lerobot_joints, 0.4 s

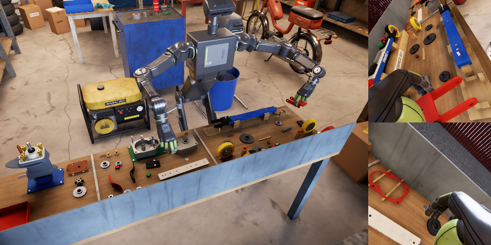R joints 67 65 -63 70 80 -56 0, 578 -486 184, 0 0 -100, 100 5 0, 52, tips 15 13 124, 23 80 125, 6 80 125, -10 40 66, -22 39 60. L joints 53 72 -57 71 118 -77 -83, 443 453 131, 0 -1 -100, -30 95 -1, 45, tips 14 -15 124, 24 -75 126, 6 -75 126, -10 -43 56, -22 -41 51. Torso joints 441. Base. Camera 1438 -772 1089, -71 30 -64, 37 93 1
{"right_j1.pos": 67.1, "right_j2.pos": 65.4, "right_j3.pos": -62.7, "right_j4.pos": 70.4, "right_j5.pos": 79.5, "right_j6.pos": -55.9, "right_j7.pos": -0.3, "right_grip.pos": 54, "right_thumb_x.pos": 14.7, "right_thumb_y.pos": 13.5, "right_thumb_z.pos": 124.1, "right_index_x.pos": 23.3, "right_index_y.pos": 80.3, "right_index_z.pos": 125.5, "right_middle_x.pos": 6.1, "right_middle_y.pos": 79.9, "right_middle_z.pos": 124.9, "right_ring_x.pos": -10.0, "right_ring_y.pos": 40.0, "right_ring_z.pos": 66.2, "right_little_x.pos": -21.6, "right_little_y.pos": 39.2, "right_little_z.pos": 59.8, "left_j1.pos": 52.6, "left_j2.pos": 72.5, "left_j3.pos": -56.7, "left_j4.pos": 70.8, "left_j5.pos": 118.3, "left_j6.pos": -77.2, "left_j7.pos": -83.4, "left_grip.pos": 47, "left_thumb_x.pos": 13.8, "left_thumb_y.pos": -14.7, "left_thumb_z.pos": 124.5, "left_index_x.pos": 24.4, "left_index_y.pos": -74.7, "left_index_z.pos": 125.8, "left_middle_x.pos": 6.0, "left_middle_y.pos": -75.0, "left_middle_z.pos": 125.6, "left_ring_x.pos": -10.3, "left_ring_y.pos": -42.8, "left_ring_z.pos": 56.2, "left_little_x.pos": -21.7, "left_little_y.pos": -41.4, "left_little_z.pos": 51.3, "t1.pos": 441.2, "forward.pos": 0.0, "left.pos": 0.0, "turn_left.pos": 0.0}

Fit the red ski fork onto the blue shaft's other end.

{"right_j1.pos": 60.2, "right_j2.pos": 63.1, "right_j3.pos": -65.3, "right_j4.pos": 77.3, "right_j5.pos": 70.4, "right_j6.pos": -48.6, "right_j7.pos": 12.8, "right_grip.pos": 54, "right_thumb_x.pos": 14.7, "right_thumb_y.pos": 13.2, "right_thumb_z.pos": 124.2, "right_index_x.pos": 23.3, "right_index_y.pos": 80.5, "right_index_z.pos": 125.5, "right_middle_x.pos": 6.0, "right_middle_y.pos": 80.1, "right_middle_z.pos": 124.9, "right_ring_x.pos": -10.1, "right_ring_y.pos": 40.0, "right_ring_z.pos": 66.4, "right_little_x.pos": -21.3, "right_little_y.pos": 39.2, "right_little_z.pos": 59.9, "left_j1.pos": 57.0, "left_j2.pos": 65.8, "left_j3.pos": -56.8, "left_j4.pos": 69.7, "left_j5.pos": 113.5, "left_j6.pos": -96.7, "left_j7.pos": -102.7, "left_grip.pos": 32, "left_thumb_x.pos": 16.3, "left_thumb_y.pos": -42.8, "left_thumb_z.pos": 118.4, "left_index_x.pos": 23.1, "left_index_y.pos": -60.9, "left_index_z.pos": 123.3, "left_middle_x.pos": 5.5, "left_middle_y.pos": -60.9, "left_middle_z.pos": 121.5, "left_ring_x.pos": -10.7, "left_ring_y.pos": -42.4, "left_ring_z.pos": 55.6, "left_little_x.pos": -21.1, "left_little_y.pos": -40.9, "left_little_z.pos": 52.0, "t1.pos": 441.2, "forward.pos": 0.0, "left.pos": -0.2, "turn_left.pos": 0.0}
